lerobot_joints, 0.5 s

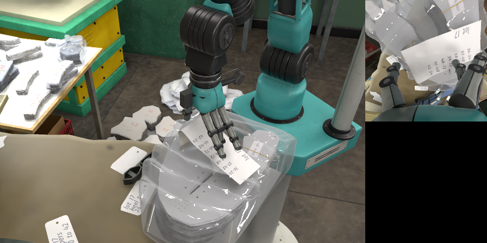R joints -22 14 107 0 59 -72, 398 149 1095, 0 0 -100, -6 100 0, 101, tips 0 -59 122, 19 86 109, 0 57 123, -19 87 108. Camera 728 622 1601, -39 -66 -64, -86 51 0
{"j1.pos": -21.7, "j2.pos": 13.8, "j3.pos": 106.9, "j4.pos": 0.4, "j5.pos": 59.4, "j6.pos": -72.3, "grip.pos": 96, "thumb_x.pos": 0.0, "thumb_y.pos": -59.0, "thumb_z.pos": 122.1, "index_x.pos": 19.3, "index_y.pos": 86.1, "index_z.pos": 108.6, "middle_x.pos": 0.0, "middle_y.pos": 57.0, "middle_z.pos": 123.2, "ring_x.pos": -19.3, "ring_y.pos": 86.6, "ring_z.pos": 108.1}

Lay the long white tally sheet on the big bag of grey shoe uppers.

{"j1.pos": -21.8, "j2.pos": 10.2, "j3.pos": 94.6, "j4.pos": 0.8, "j5.pos": 75.3, "j6.pos": -72.6, "grip.pos": 96, "thumb_x.pos": 0.0, "thumb_y.pos": -59.4, "thumb_z.pos": 121.4, "index_x.pos": 19.3, "index_y.pos": 86.5, "index_z.pos": 108.4, "middle_x.pos": 0.0, "middle_y.pos": 57.5, "middle_z.pos": 123.1, "ring_x.pos": -19.3, "ring_y.pos": 86.7, "ring_z.pos": 108.3}
